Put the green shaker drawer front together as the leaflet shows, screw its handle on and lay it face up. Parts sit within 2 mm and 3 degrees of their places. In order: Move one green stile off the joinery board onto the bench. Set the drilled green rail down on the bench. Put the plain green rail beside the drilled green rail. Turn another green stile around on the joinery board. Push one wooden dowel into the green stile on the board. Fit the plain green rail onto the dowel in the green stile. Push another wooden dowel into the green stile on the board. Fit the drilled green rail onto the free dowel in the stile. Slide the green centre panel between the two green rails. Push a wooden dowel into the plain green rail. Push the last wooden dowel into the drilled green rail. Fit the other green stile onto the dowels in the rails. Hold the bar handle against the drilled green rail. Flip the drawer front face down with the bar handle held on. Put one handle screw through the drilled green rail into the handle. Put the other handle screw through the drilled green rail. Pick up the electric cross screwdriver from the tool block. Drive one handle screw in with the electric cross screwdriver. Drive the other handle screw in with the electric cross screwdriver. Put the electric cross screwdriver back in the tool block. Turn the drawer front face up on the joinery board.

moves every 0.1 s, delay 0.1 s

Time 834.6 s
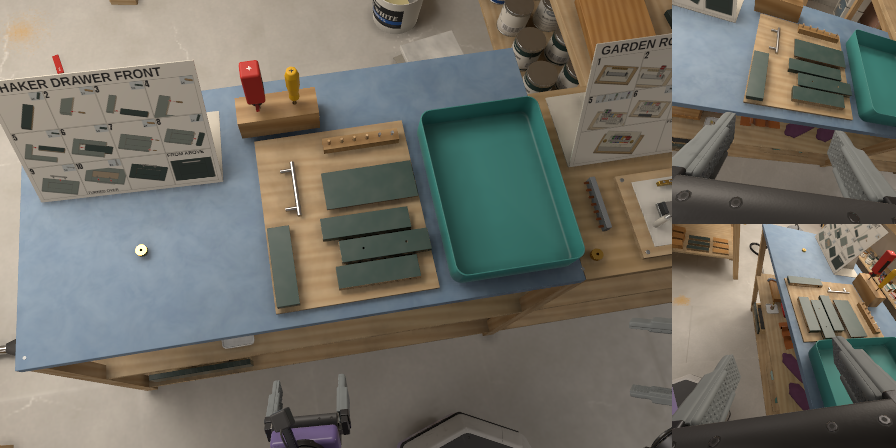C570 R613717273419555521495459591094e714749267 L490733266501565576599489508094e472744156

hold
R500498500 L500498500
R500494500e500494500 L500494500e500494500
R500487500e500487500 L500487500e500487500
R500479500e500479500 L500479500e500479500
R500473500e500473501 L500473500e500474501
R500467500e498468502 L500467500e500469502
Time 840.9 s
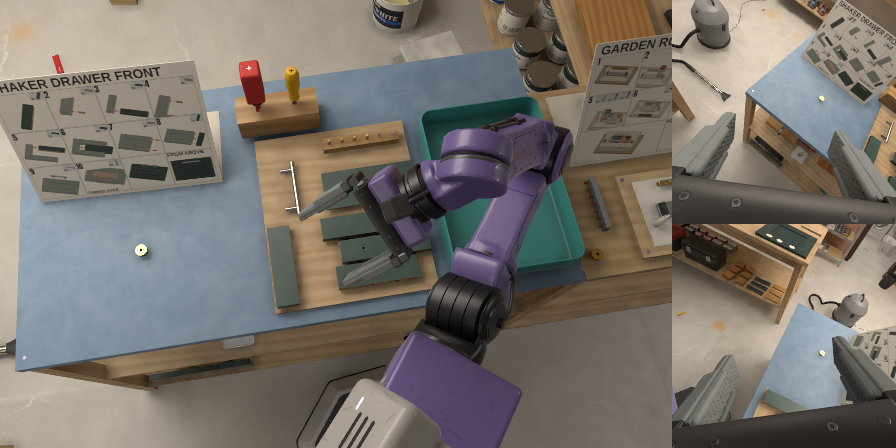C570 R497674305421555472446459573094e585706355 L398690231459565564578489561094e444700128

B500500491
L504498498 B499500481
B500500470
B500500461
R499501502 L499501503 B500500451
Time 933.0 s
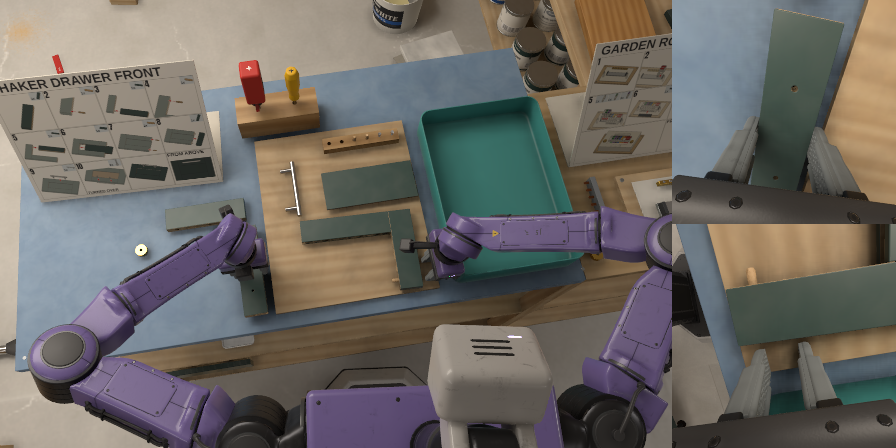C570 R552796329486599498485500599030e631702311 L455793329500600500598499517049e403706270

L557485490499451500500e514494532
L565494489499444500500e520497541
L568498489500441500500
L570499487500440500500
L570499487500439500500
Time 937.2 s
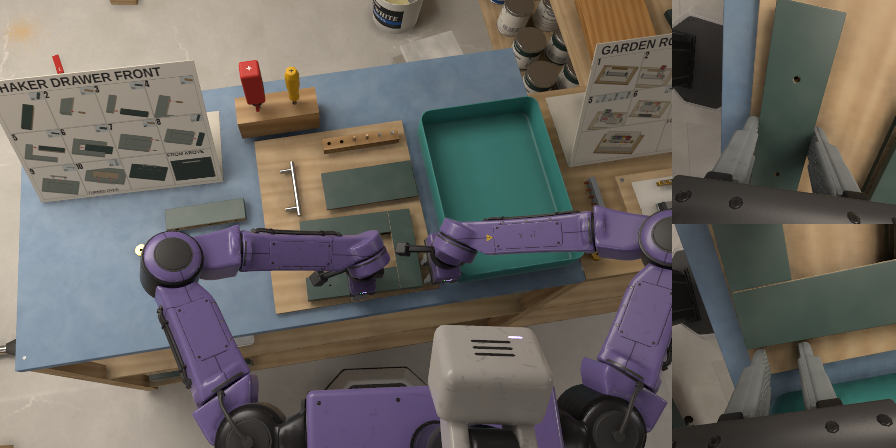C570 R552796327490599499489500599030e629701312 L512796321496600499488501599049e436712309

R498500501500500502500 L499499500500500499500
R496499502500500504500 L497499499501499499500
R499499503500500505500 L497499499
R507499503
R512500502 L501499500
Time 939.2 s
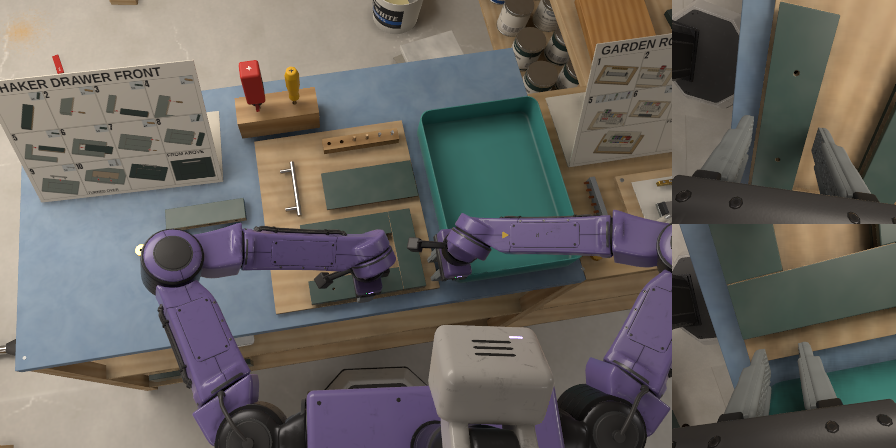C570 R555794329485599499489500599030e635701309 L514790320496600499484500599060e437710309

R476490516499498500540 L500452507501510501509
R469496522 L502459517501524503500
R466499523500498500522 L503474527502539505521
R467500524500498500500 L504487536502551507500
R472502519 L505495540503557507532
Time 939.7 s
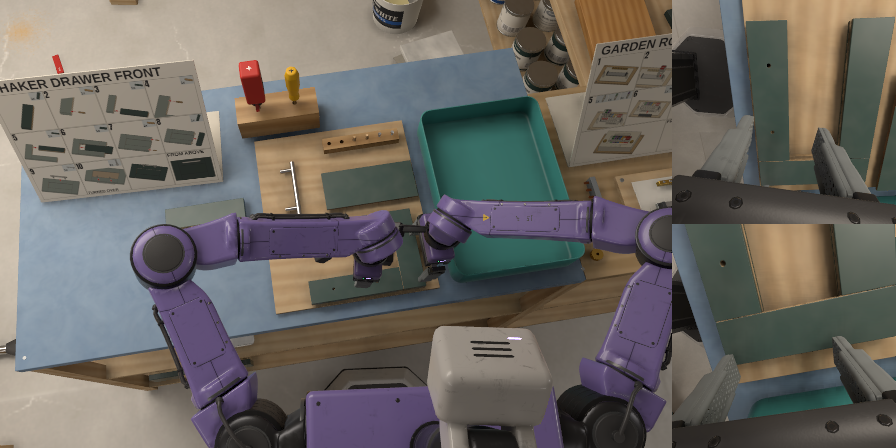C570 R544790337485599498487500599094e624701314 L514775327493600503520498598072e439698309

R480505512 L508498543504561507500
R486507503502497498500 L511498545505564507504
R500500500500500500500 L500500499500500500500
hold
R501501500500500497500
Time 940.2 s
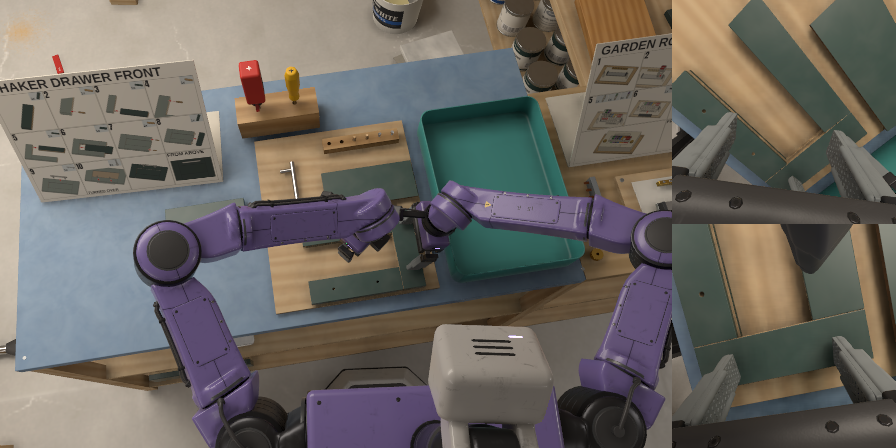C570 R541791341471595495490502599094e628706313 L514774336497599510555493583094e438697308

hold
R501503503501500498500
R502501501
L486499498
L463499494
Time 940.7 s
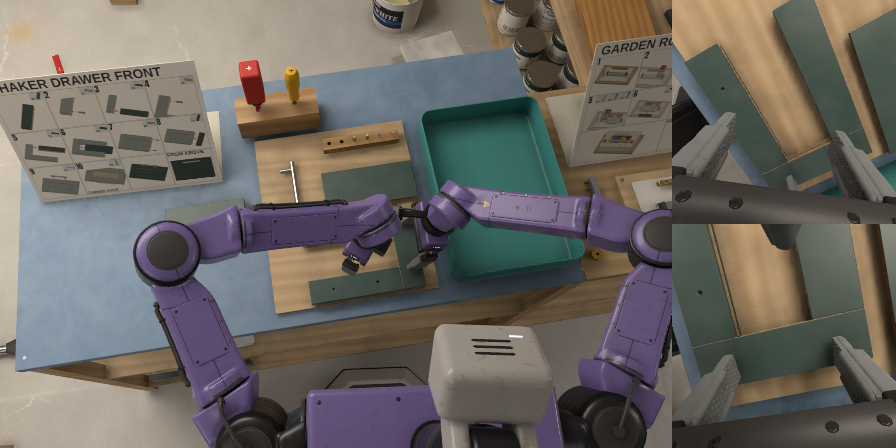C570 R541792342473596496490501599094e627706314 L513774334494599508549496587094e439697308

L452499497500508502500
L458499506501520503500
L480499520502536505500
L503500534503549507500
R501500500500499498500 L519500543504559507500
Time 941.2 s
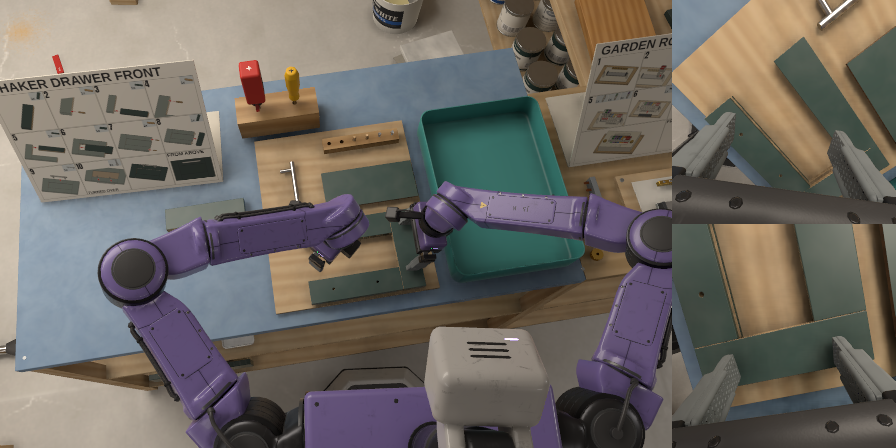C570 R540792342474597496489501599094e626705314 L499774337493599511569497572094e429695301

R497500499501498494500 L525500547505563507500
R493500498502496490500 L527500548507565504500
R490500497503496487500 L527500548508565501500
R491501498503496489500 L530500547508566498500
R492503496 L535498546508565498500
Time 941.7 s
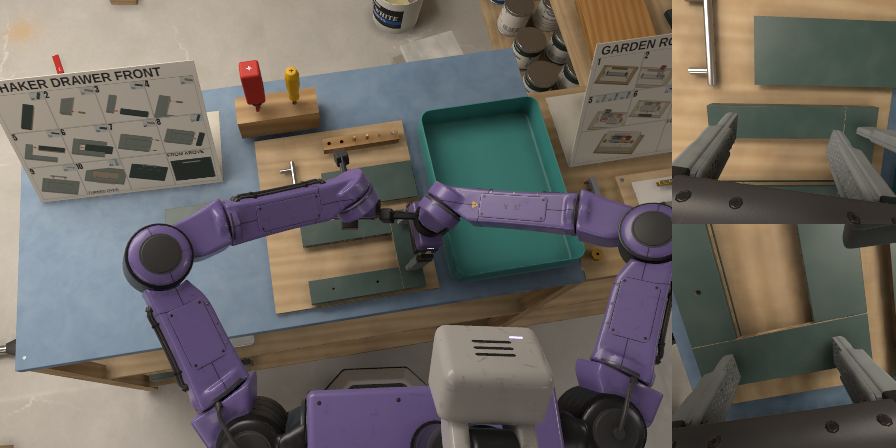C570 R539791342481598497488500599094e622703316 L509775358506597523598499480090e437695307

R495507497 L538497545508564498500
R498509497 L537496544507563496500
R501507500 L531500543505563494500
R501506500 L528500541504562493500
R501507500 L524500533504552493500
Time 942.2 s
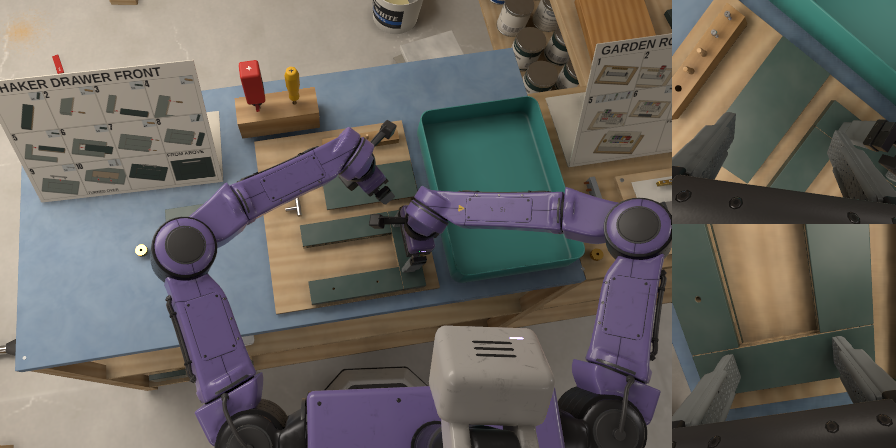C570 R538793341488599498485500599094e616702318 L524774376531594514543499410094e446704313

L516499521503533494500
L508500510
hold
hold
hold
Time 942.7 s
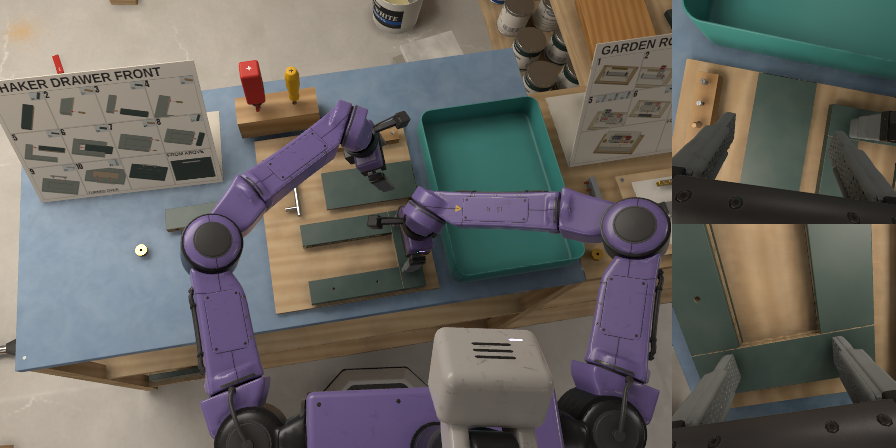C570 R538793341489599498485500599094e615702318 L528774381539592506515500401094e452708315

hold
hold
hold
L500501502
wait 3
L500518501498500512500
L500534500496500523500
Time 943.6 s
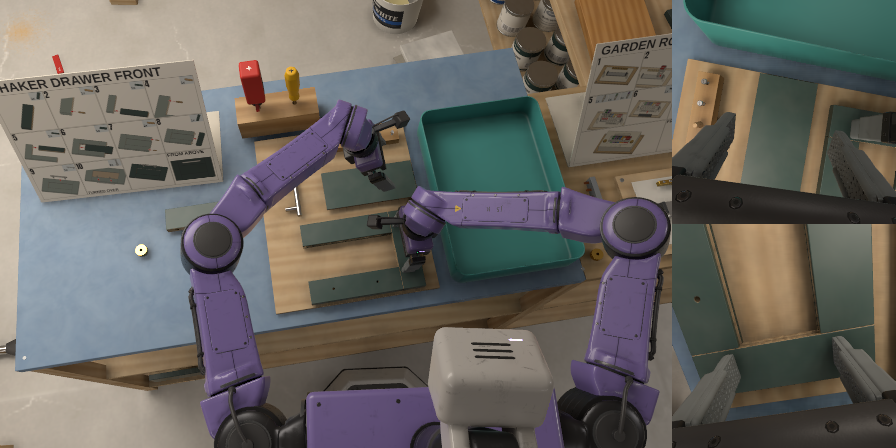C570 R538793341489599498485500599094e615702318 L528774381539592506515500401094e453708316

L500548500494500532500
L499549500495500533500
L499538500497500524500
L499526500
L499516500500500505500
